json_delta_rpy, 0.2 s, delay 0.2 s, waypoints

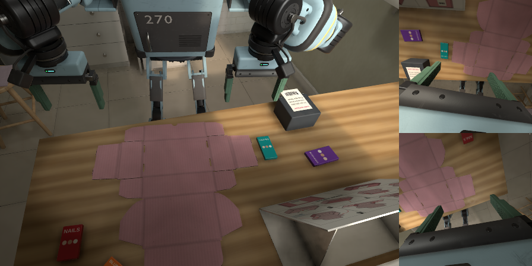R 534 -230 290, 0 0 -100, 0 -100 0, 110. L 519 189 289, 0 0 -100, 0 -100 0, 110. Base. Camera 961 15 683, -64 7 -77, 7 100 3

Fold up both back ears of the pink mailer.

{"right": {"position": {"x": -0.5, "y": 0.7, "z": 0.3}, "rotation": {"roll": -0.2, "pitch": 0.0, "yaw": 0.0}}, "left": {"position": {"x": -0.4, "y": 1.3, "z": 0.6}, "rotation": {"roll": 0.0, "pitch": -0.2, "yaw": 0.1}}, "base": {"forward": 10.1, "left": -14.8, "turn_left": 1.5}}
